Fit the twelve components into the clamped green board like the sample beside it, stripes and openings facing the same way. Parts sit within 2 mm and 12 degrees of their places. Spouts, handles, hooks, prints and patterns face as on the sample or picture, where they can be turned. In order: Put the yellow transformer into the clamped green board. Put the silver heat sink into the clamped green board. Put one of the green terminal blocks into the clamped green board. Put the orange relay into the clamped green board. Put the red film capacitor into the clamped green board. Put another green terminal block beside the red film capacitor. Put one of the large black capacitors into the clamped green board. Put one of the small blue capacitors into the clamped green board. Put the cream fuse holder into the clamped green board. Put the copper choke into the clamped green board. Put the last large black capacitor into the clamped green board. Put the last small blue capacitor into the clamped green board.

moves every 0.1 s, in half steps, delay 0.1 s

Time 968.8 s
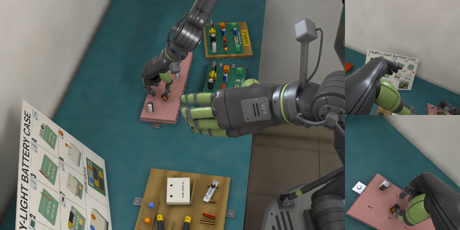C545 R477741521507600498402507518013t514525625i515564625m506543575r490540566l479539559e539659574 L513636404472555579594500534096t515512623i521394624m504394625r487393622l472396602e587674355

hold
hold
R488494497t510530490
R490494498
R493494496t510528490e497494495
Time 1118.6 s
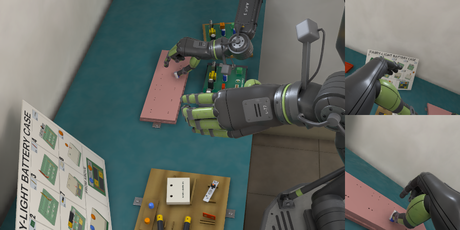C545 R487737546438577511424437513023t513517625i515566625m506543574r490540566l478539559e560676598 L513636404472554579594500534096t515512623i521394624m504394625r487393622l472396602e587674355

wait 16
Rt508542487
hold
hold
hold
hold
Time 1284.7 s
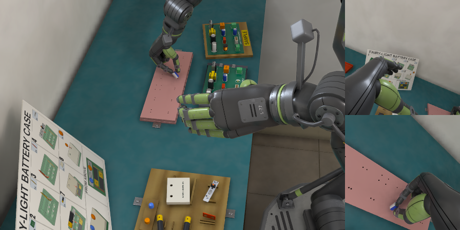C545 R485741547530595494408531524007t514525625i519548621m507545563r490543556l478542551e549658589 L512636404472555579594500534096t515512623i521394624m504394625r487393622l472396602e588673355

R505494497499492514500t500502500i497514503m500500506r500498507l500499503
R504494499501494515500t500503500i497507502m500500506r500500504l500499505e508494508
R504492499502496523500i498504501m499499505r500500504
R507490498506498532500t500502499r500500502l501499504
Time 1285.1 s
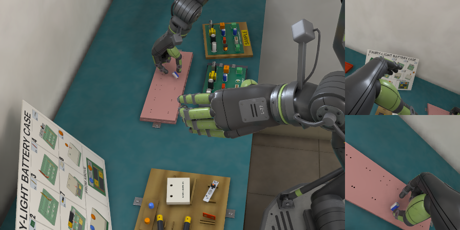C545 R485740547520598495404520519016t515524625i516565625m507544570r490541562l478540555e552658592 L512636404472555579594500534096t515512623i521394624m504394625r487393622l472396602e588673355

R509490498507500537500t500501500r500500502
R508492500505500536500t500501500m500500501
R506492500505500536500r500499501
R506494500506500532500r500499501
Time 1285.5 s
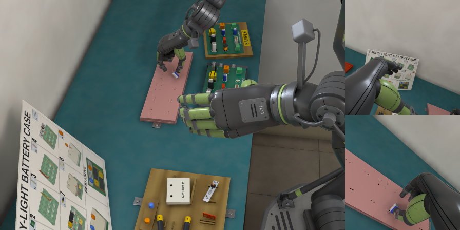C545 R485739546498600500402498519015t515525624i515567625m506543573r490541564l479539559e556660597 L512636404472555579594500534096t515512623i521394624m504394625r487393622l472396602e588674355

R505494497505500528500
R504496499503500521500r500500501
R504498499501500511500r500500501
R502498500
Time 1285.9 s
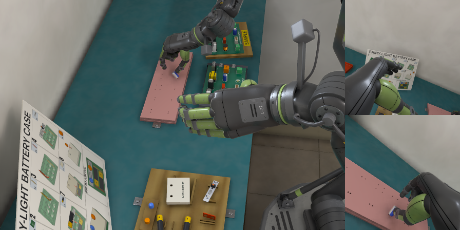C545 R486738546475597504405475518014t515526625i515568625m506543574r490540565l479539559e559664599 L512636404472555579594500534096t515512623i521394624m504394625r487393622l472396602e588674355

hold
hold
R500500502
Re497496497
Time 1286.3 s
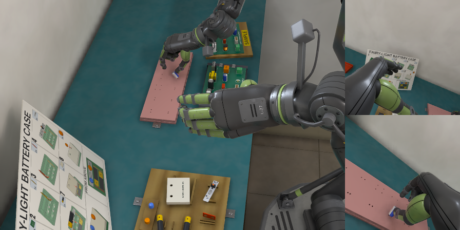C545 R485738546474596504405473518014t515526625i515568625m506543574r490540566l479539559e559664599 L512636404472555579594500534096t515512623i521394624m504394625r487393622l472396602e588674355

R500502502
hold
R500502502
R498500501
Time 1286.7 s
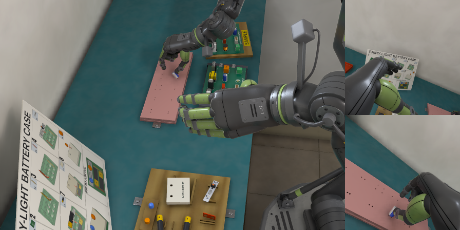C545 R485738546474596504405473518015t515526625i515568625m506543574r490540566l479539559e558664598 L512636404472555579594500534096t515512623i521394624m504394625r487393622l472396602e588673355

R495502503
R495502503
hold
R497502503
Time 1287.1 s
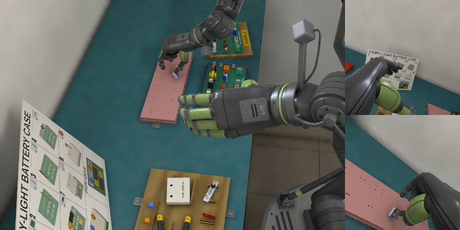C545 R484738546474596504405474518017t514524625i515568625m506543574r490540566l479539559e558664598 L512636404472555579594500534096t515512623i521394624m504394625r487393622l472396602e588673355

Rt501503499
Rt501504499
hold
Rt501505499
R500502502
Rt502506500
hold
Rt502507500
hold
hold
Rt502507499
hold
hold
Rt502508498
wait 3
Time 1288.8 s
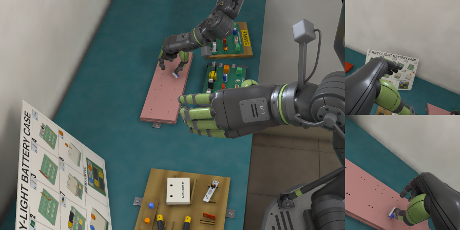C545 R485739546474597504405474518015t515525624i515568625m506543574r490540566l479539559e558664598 L512636404472555579594500534096t515512623i521394624m504394625r487393622l472396602e588673355

hold
Rt502508499
hold
hold
hold
hold
hold
Rt502509499
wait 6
R493502504t503509498
hold
R491504504
R489504503
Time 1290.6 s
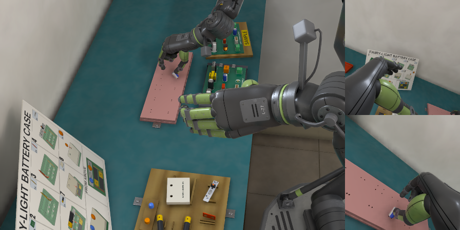C545 R484738546474597504405474518015t515525625i515568625m506543574r490540566l479539559e558664598 L513636404472555579594500534096t515512623i521394624m504394625r487393622l472396602e588673355

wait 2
Rt503512498
Rt503512497
hold
Rt503513497
R493504504
Rt503514498
R490504506
R488506505
R486506507t503515497
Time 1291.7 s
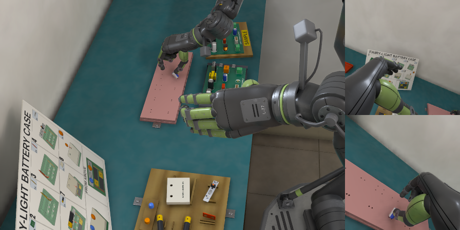C545 R484739546475597504405474518017t515524624i515568625m506543574r490540566l479539559e558664598 L513636404472555579594500534096t515512623i521394624m504394625r487393622l472396602e588673355

hold
Rt503517497
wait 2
R488508507t504518496
Rt504519496
hold
Rt504520496
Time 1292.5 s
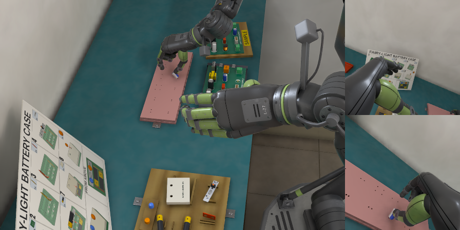C545 R484738546475597504405475518017t515523625i515568625m506543574r490540566l479539559e557664597 L513636404472555579594500534096t515512623i521394624m504394625r487393622l472396602e588673355

R486508507
R484510508t504521495
R482510508
R481510510t504522495
Rt504523495
hold
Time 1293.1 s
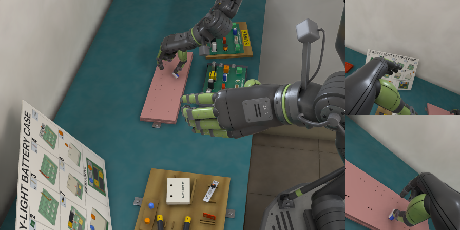C545 R483738546475597503405475518018t514522625i515568625m506543574r490540566l479539559e557664597 L513636404472554579594500534096t515512623i521394624m504394625r487393622l472396602e588673355

Rt505525494
hold
Rt505526493
Rt505527493
R484512508t505528493
Rt505528492
R481512510t505529492
R479512511
R477514511t506530491
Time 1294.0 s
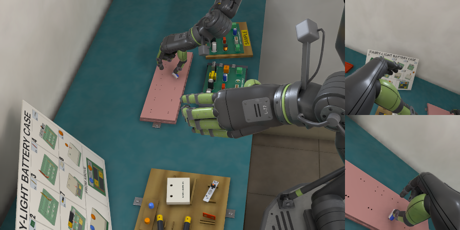C545 R483738546476597503405475518018t514522625i515568625m506543574r490540566l479539559e557664597 L513636404472554579594500534096t515512623i521394624m504394625r487393622l472396602e588673355

R477514511
hold
Rt506531491
hold
Rt506532490
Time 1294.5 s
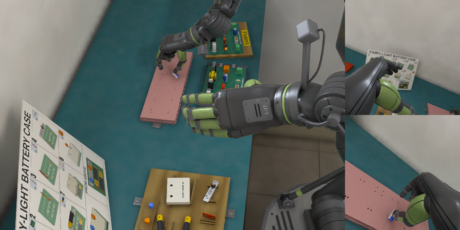C545 R483738546476597503405476518019t514521625i515568625m506543574r490540566l479539559e557664597 L513636404472554579594500534096t515512623i521394624m504394625r487393622l472396602e587673355

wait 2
Rt506533490
R479514511
R477514511
R476514513
R474514512
R474516514
R474516512t506534489
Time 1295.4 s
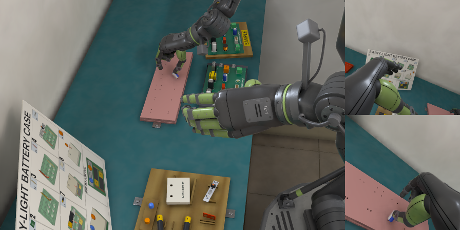C545 R482738546476597503404476518021t514520625i515568625m506543574r490540566l479539559e557664597 L514636404472554579594500534096t515512623i521394624m504394625r487393622l472396602e587673355

hold
hold
hold
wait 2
Rt507534490
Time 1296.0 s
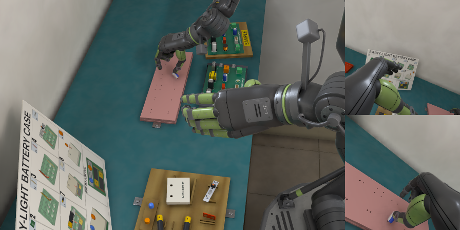C545 R482738546477597503404476518021t514519625i515568625m506543574r490540566l479539559e556664597 L513636404472554579594500534096t515512623i521394624m504394625r487393622l472396602e587673355

hold
R478518515
R476520515
R476520515t506534491
R476520515
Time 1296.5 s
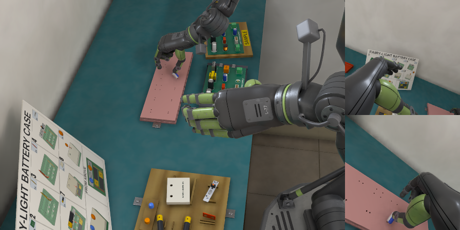C545 R482737546477597503404477518022t514518625i515568625m506543574r490540566l479539559e556663597 L514636404472554579594500534096t515512623i521394624m504394625r487393622l472396602e587673355

hold
Rt506535491
hold
Rt506536490
hold
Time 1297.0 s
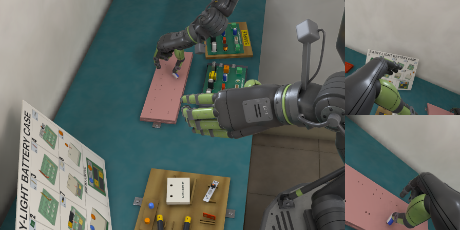C545 R481737546477597503404477518024t514516625i515568625m506543574r490540566l479539559e556663597 L513636404472554579594500534096t515512623i521394624m504394625r487393622l472396602e587673355

Rt506537490
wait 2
R478520515t505537490
R476520515
R476520515t505538489
R475520517
R475520517
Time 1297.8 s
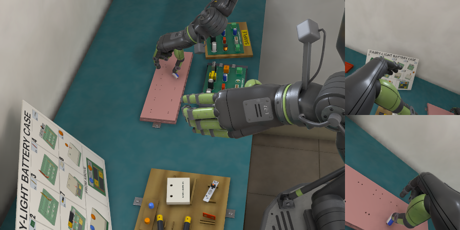C545 R481737546477597503404477518025t514515625i515568625m506543574r490540566l479539559e556663596 L514636404472554579594500534096t515512623i521394624m504394625r487393622l472396602e587673355

hold
Rt505540489
hold
hold
Rt505541488
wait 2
R475520517
Re497508497
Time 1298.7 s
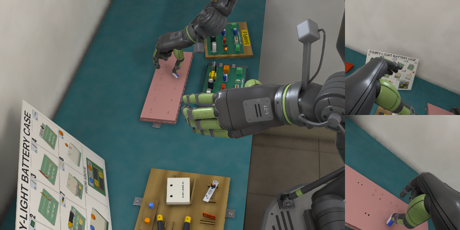C545 R481737546477597502404477518026t514515625i515568625m506543574r490540566l479539559e556663596 L514636404472554579594500534096t515512623i521394624m504394625r487393622l472396602e587673355

R475520517t505542487
R475520517
hold
hold
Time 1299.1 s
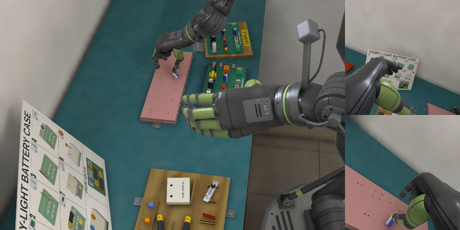C545 R480737547478597502404478518026t512514625i515568625m506543574r490540566l479539559e556662596 L514636404472554579594500534096t515512623i521394624m504394625r487393622l472396602e587673355

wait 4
R475520517t507542488
R475520518
R473520518
hold
hold
R475520517
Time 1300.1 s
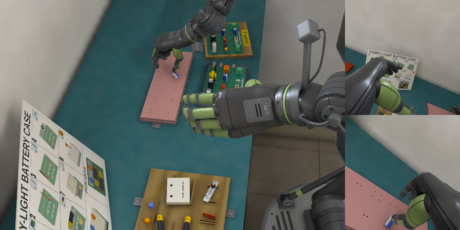C545 R480737547478597502404478518028t513512625i515568625m506543574r490540566l479539559e556662596 L514636404472554579594500534096t515512623i521394624m504394625r487393622l472396602e587673355

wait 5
R475518517
hold
hold
R473518516
hold
R475518517
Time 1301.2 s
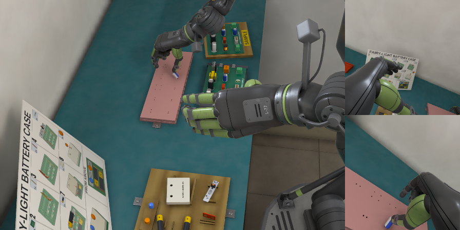C545 R479737547478597502404478518029t513511625i515568625m506543574r490540566l479539559e556662596 L514636404472554579594500534096t515512623i521394624m504394625r487393622l472396602e587673355

hold
hold
hold
hold
hold
hold
hold
Rt505545487
hold
hold
Rt505546487
hold
hold
hold
hold
hold
hold
hold
hold
hold
Rt505546487
hold
hold
hold
hold
hold
hold
hold
hold
hold
Rt505546487
Rt504546487
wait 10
R475518518
hold
Rt505546487
hold
hold
R475518517
hold
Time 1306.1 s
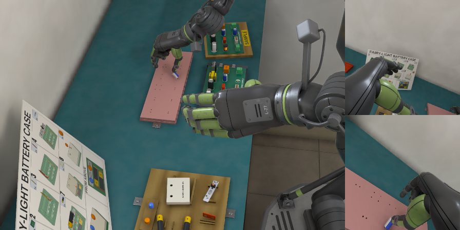C545 R479737547478598502404478518030t512510625i515568625m506543574r490540566l479539559e556662596 L514636404472554579594500534096t515512623i521394624m504394625r487393622l472396602e587673355

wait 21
Rt506547487
hold
hold
hold
hold
hold
hold
hold
hold
hold
hold
hold
hold
hold
hold
hold
hold
hold
hold
R475518518
hold
R473518518
Rt506547487
hold
hold
hold
hold
